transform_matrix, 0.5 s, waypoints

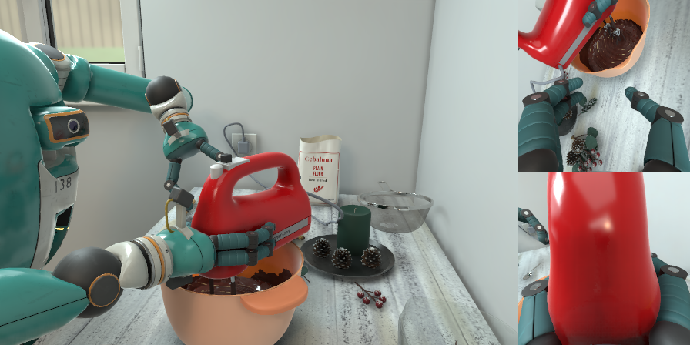R 447 -215 955, 76 64 -6, 64 -77 1, 70, tips 0 -43 146, 12 43 147, -12 45 147. L 397 -41 956, 33 -60 -73, -88 9 -46, 60, tips 0 40 146, 12 -38 146, -12 -38 147. Base. Camera 388 -770 1195, 14 95 -27, 99 -15 0
right matrix: 0.043 0.643 0.765 0.447 0.047 -0.766 0.641 -0.215 0.998 0.009 -0.063 0.955; gripper: 0.070; thumb: 0.000 -0.043 0.146; index: 0.012 0.043 0.147; middle: -0.012 0.045 0.147
left matrix: -0.341 -0.881 0.326 0.397 -0.795 0.086 -0.600 -0.041 0.501 -0.465 -0.730 0.956; gripper: 0.060; thumb: 0.000 0.040 0.146; index: 0.012 -0.038 0.146; middle: -0.012 -0.038 0.147
base: 0.000 0.000 0.000

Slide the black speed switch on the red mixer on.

right matrix: 0.048 0.638 0.769 0.487 0.056 -0.770 0.635 -0.200 0.997 0.013 -0.073 0.957; gripper: 0.056; thumb: 0.000 -0.001 0.131; index: 0.012 0.008 0.139; middle: -0.012 0.010 0.139
left matrix: -0.342 -0.881 0.327 0.396 -0.795 0.085 -0.601 -0.041 0.502 -0.465 -0.730 0.956; thumb: 0.000 0.039 0.146; middle: -0.012 -0.038 0.146
